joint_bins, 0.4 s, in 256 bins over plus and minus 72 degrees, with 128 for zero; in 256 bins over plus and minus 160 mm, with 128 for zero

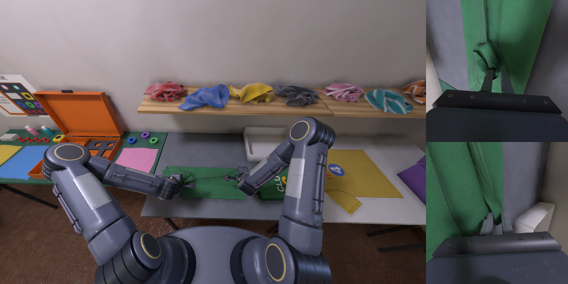R joints 5 57 7 127 -155 54 57, 473 -155 31, 68 -3 -73, 73 -3 68, 18. L joints 38 57 39 137 -139 57 19, 401 177 40, 50 -2 -87, -86 4 -50, 17. Torso joints 521. Base. Head 0 48. Camera 52 1 773, 67 0 -74, 0 -100 0

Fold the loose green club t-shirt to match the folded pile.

128 127 128 131 130 128 128 41 128 128 128 130 130 128 128 40 128 128 128 128 128 128
